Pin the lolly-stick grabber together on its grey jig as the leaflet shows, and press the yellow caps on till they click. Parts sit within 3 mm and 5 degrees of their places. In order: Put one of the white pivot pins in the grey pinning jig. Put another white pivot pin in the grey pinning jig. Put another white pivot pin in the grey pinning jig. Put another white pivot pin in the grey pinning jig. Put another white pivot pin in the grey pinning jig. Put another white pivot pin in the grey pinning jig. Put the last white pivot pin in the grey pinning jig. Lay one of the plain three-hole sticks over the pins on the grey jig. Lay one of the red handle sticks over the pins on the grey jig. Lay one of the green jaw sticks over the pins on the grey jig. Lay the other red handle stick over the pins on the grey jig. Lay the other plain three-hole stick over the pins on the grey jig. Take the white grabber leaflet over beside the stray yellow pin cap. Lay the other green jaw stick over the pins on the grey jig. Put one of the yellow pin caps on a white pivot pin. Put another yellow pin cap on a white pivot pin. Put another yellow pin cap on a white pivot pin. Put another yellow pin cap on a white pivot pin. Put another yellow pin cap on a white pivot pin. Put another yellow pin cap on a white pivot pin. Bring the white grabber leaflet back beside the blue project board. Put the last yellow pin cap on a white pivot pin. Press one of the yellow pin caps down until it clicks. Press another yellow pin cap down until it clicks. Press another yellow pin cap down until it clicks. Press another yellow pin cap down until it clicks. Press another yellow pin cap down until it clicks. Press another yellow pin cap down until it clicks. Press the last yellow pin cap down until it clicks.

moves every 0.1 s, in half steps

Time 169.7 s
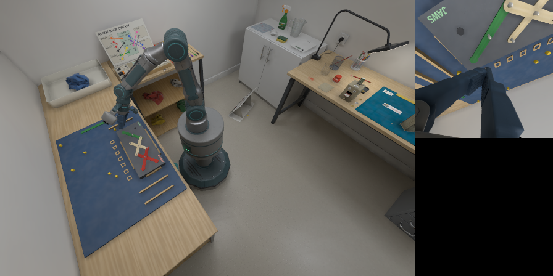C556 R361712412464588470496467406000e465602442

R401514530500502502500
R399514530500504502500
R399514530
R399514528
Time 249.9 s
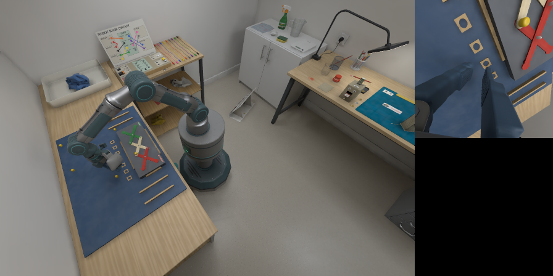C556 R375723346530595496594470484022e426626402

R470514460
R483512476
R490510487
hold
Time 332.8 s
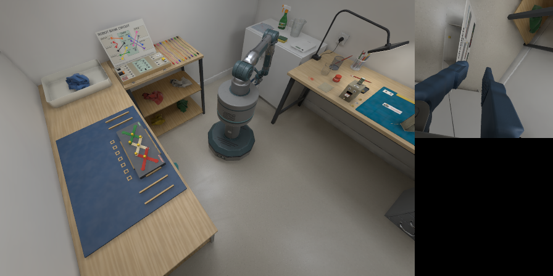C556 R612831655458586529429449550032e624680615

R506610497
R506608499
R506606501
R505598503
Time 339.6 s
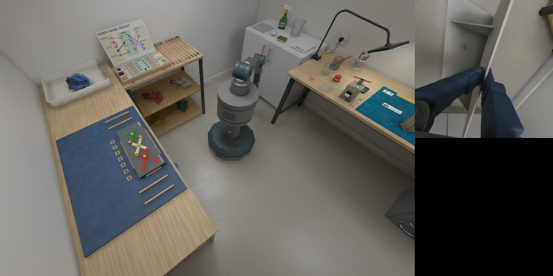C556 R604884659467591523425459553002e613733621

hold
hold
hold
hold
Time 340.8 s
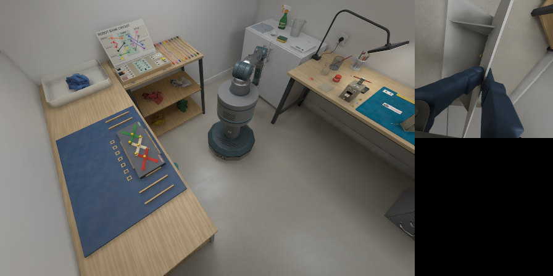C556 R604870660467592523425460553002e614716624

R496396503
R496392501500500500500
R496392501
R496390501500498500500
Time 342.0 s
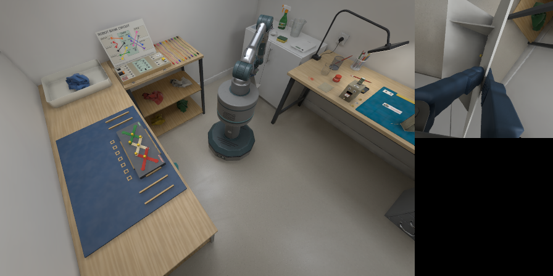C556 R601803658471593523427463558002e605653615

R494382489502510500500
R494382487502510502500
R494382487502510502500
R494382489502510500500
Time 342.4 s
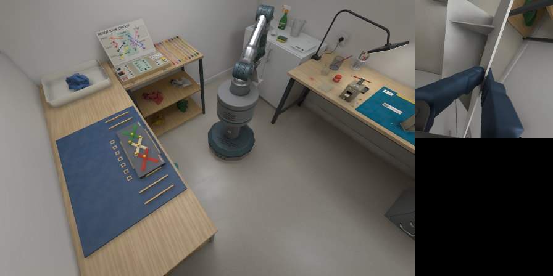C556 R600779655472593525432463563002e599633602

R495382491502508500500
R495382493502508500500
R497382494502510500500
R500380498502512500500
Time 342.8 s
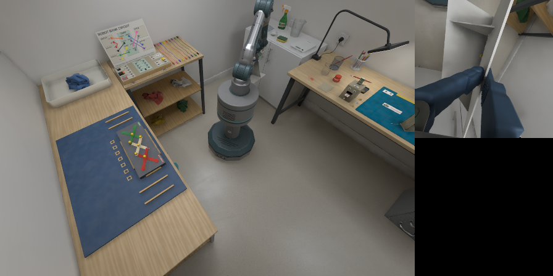C556 R599756653474593527436463568002e590618587

R500380500502524500500
R500380502504536499500
R500380502504542499500
R500380502504540499500
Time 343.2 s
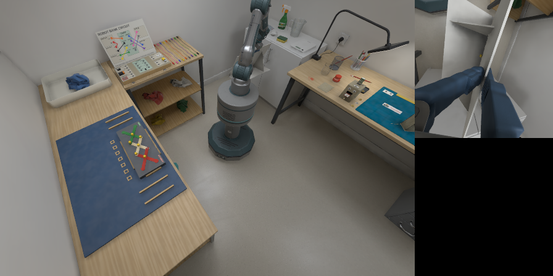C556 R599732653481593532453463580002e580608570

R503380506502540500500
R503380506502540500500
R503382508504538501500
R503382508504538501500
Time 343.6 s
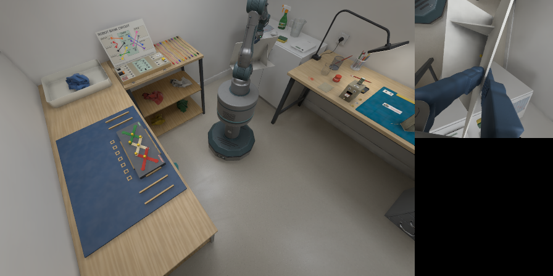C556 R599709654491593535478463590002e571603555

R503382508504538499500
R503380508502538498500
R503382506504536499500
R505382505504536501500
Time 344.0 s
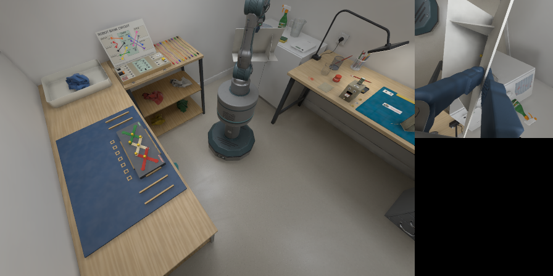C556 R600685655501593536504464593002e566601546

R505386505504536499500
R503390506502534500500
R503402506502530500500
R503412504504526499500
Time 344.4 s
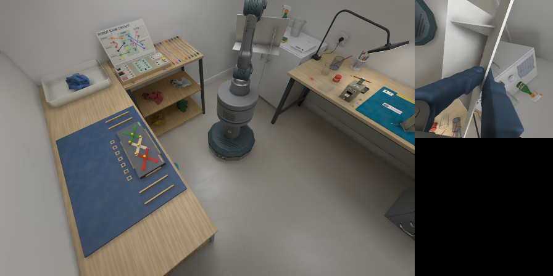C556 R601663657510593535527464589002e565601544

R503424504504524497500
R502434502502520500500
R502448502502516500500
R502460502502512500500
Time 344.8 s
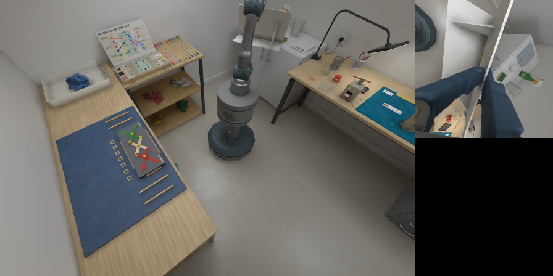C556 R602650657515593534540463584002e565601545

R500470500502508498500
R500480498
R500488498502502500500
hold
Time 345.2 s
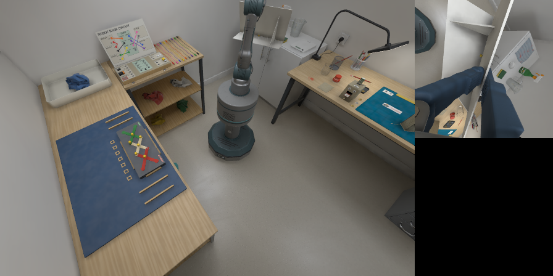C556 R602646658517593533543462582002e565601546

R499496496500500498500
hold
hold
hold
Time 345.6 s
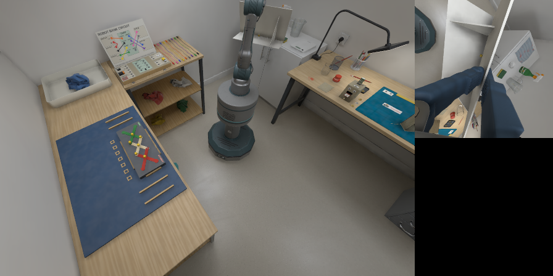C556 R602646658517593533543463582002e565601546

hold
R501496496
hold
hold
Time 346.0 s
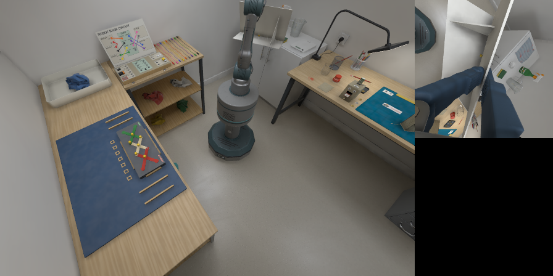C556 R602646658517593533543463582002e565601546

hold
B497500497
B489500488
B476501475
B463503461
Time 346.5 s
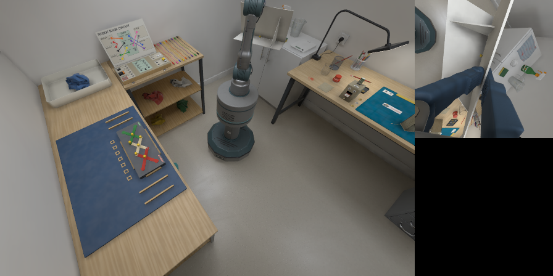C556 R604647653518593532546463581002e564601542

B452504450
B443505440
R500498498 B437505433
B433506429
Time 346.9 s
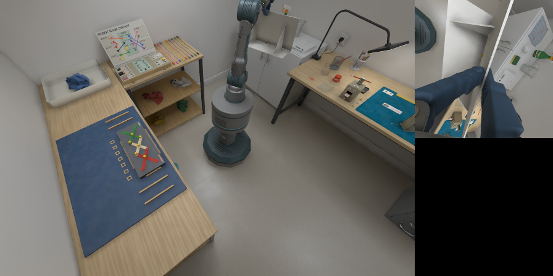C556 R610646625523593529558463572002e553601522

B432506429
B434506431
B439505436
B446504443
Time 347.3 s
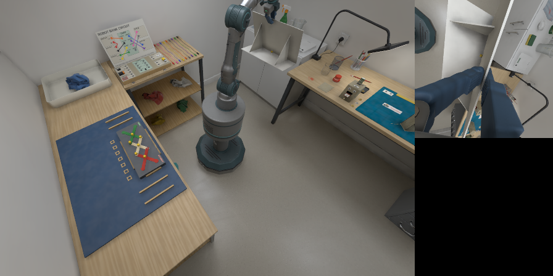C556 R612646591529593524571462560002e536601502

B456503453
B468502466
B481502480
hold
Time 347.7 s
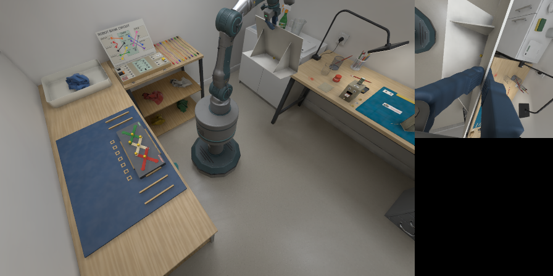C556 R611646574531593521577462552002e526601493

B499500496
B501499494
B501498490
B501498486
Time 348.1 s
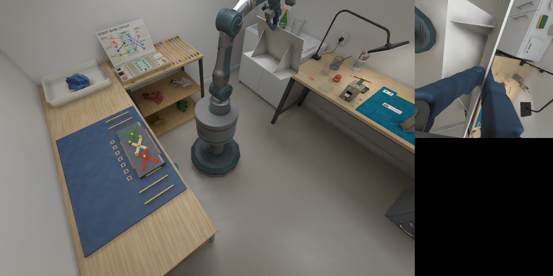C556 R613647572531593520578463551002e526601492

B501497482
B500497478
B500496474
B501496470
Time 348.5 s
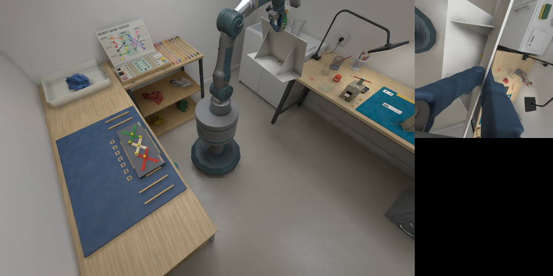C556 R618647566532593519580463547002e527601490

B501495466
B501495462
B501494459
B501494455
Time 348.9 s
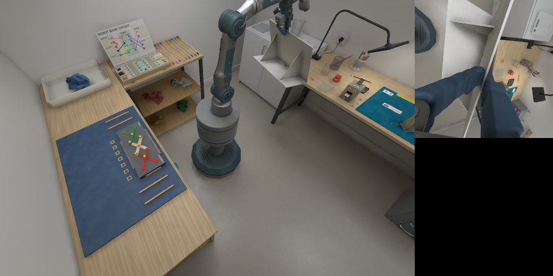C556 R627646553534593515584463538002e530601487

B501494452
B501493448
B502492445
B502492442
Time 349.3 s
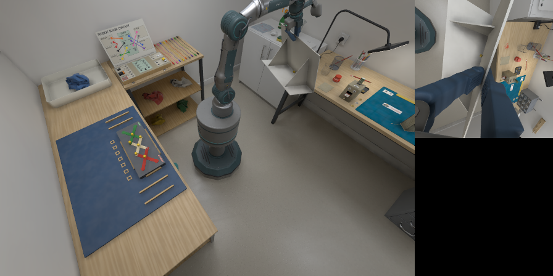C556 R639646532536593510589463524002e532601483

B501492439
B501491436
B501490433
B502490430
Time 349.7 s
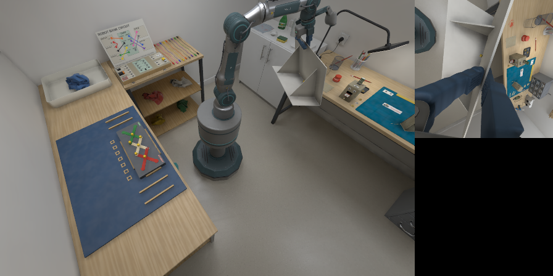C556 R648646506537593503592463508002e534601476

B502490427
B501490425
B501489423
B501489420
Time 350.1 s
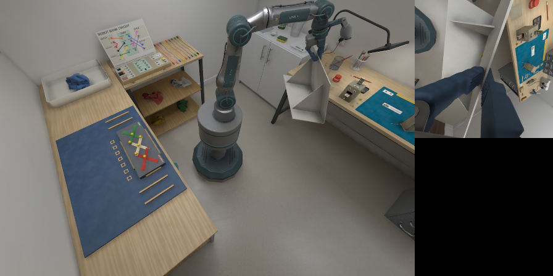C556 R653646474537593495592463488002e536601469

B502489418
B502489416
B502488415
B501488413
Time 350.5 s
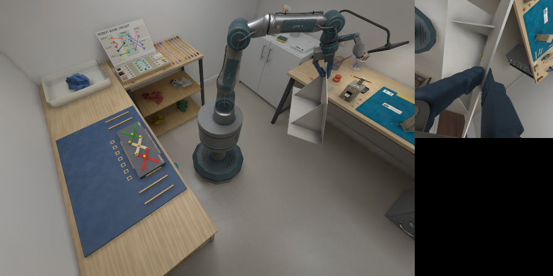C556 R650647437535593487587463467002e535601460

B501488412
B502488410
B502487409
B502487408
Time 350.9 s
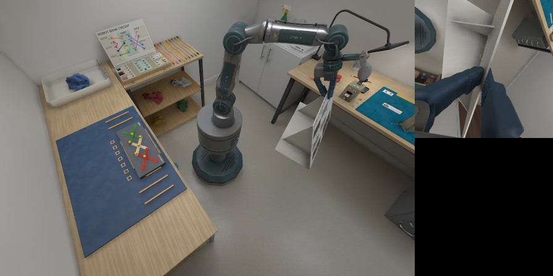C556 R638646400530593478576463446002e532601452

B502487408
B502487407
B501487406
B501487406
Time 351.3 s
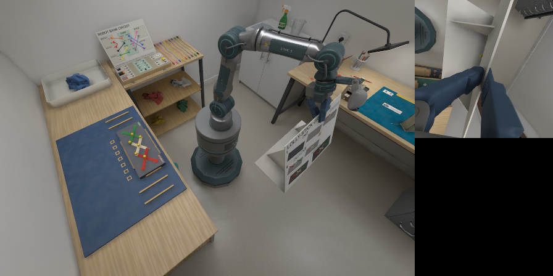C556 R615646366524593471559463428002e527601443

B502487406
B502487406
B502487406
B501487406
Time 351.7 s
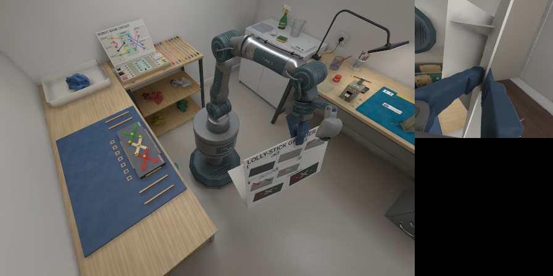C556 R584647339515593466538463415002e519601437

B501487407
B502487408
B502487409
B502487409
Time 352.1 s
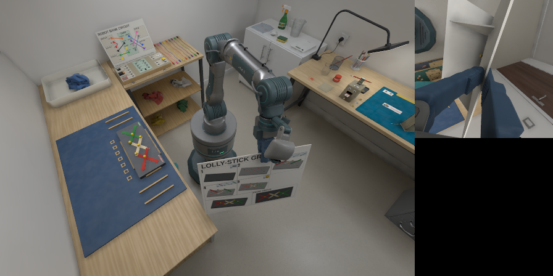C556 R552646323507593463517463409002e511601433

B501488411
B501488412
B501488414
B502488415
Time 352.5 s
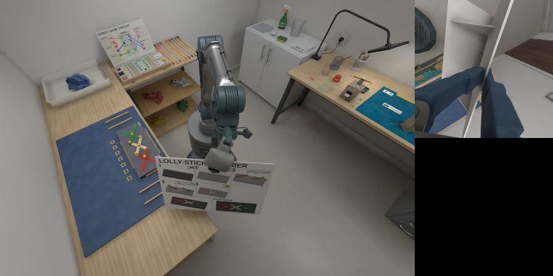C556 R510646314496593463491463408002e502601431

B502489418
B502489420
B501489422
B501489423
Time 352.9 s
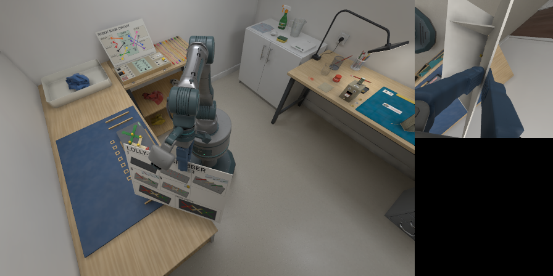C556 R474646315488593465470463412002e493601432

B502490426
B502490429
B501491432
B501491434
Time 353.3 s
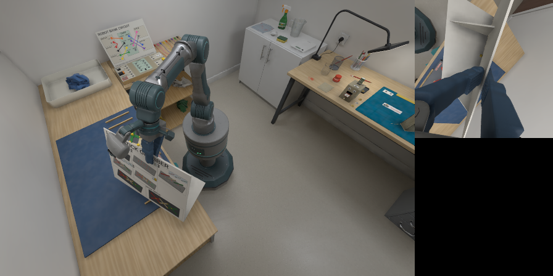C556 R444647324481593468453463420002e486601433

B501492437
B502492440
B501492444
B501492447
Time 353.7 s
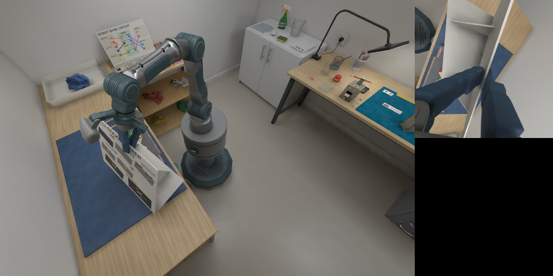C556 R420646335476593471440463429002e480601436

B501493450
B501494453
B501494457
B501494461
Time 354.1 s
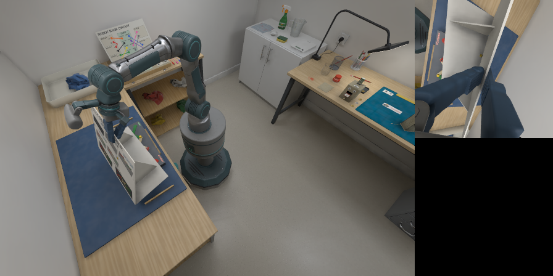C556 R403646347472593475431463438002e476601439

B501495465
B501496468
B501496472
B501497476
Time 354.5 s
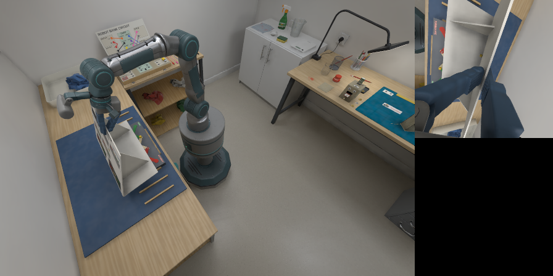C556 R392646357470593478425463445002e474601441

B500497480
B500498483
B500498487
B501499492
